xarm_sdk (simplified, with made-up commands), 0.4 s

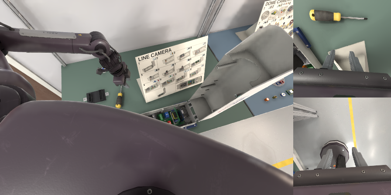R 109 -539 1054, 0 0 -100, -87 -50 0, 50. L 413 244 994, 12 -19 -97, 95 29 7, 36. Base. Head 20 66. Camera 108 20 1607, 38 14 -91, 34 -94 0
right.set_servo_cartesian([108.8, -539.3, 1054.0, 179.8, 0.2, -59.9])
right.set_gripper_position(389)
left.set_servo_cartesian([413.0, 244.1, 993.9, 176.2, 12.6, 106.1])
left.set_gripper_position(278)
base.move(0.0, 0.0, 0.0)
head.move(20.0, 65.9)

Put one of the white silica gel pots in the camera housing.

right.set_servo_cartesian([109.1, -539.3, 1054.0, 179.7, 0.1, -59.9])
left.set_servo_cartesian([451.2, 347.1, 975.8, 176.6, 13.8, 112.8])
left.set_gripper_position(401)
base.move(0.0, 0.1, 0.0)
